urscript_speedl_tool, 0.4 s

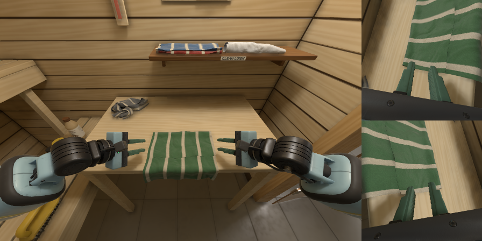R 159 386 287, -54 60 59, 0 -70 71, 25. L -153 387 284, 54 60 59, 1 70 -72, 25. Base. Head 0 42. Camera 1261, 0 67 74, 100 0 0

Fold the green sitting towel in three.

speedl(in_tool([-0.012, -0.033, -0.072, -0.40, 0.12, -0.29]), a=5) # right
rq_move(181) # right
speedl(in_tool([-0.015, 0.034, -0.074, 0.42, 0.12, 0.30]), a=5) # left
rq_move(181) # left
set_base([0.000, 0.000, 0.000])
set_head([0.00, 0.00])
